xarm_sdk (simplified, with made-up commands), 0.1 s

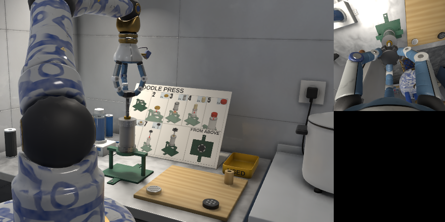R 573 176 1062, 0 0 -100, -71 -70 1, 37, tips 0 -25 147, 23 13 147, -23 14 147. Base. Camera -317 -340 1202, 90 38 -19, 40 -92 4
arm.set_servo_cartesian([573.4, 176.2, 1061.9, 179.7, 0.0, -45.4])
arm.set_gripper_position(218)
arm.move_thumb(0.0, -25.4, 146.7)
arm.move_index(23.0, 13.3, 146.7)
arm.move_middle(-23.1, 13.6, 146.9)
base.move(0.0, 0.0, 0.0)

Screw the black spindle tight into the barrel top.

arm.set_servo_cartesian([570.6, 173.5, 1062.1, 179.7, 0.0, -46.6])
arm.set_gripper_position(221)
arm.move_thumb(0.0, -26.5, 146.7)
arm.move_index(24.1, 13.8, 146.7)
arm.move_middle(-24.1, 14.1, 146.9)
base.move(0.0, 0.1, 0.0)
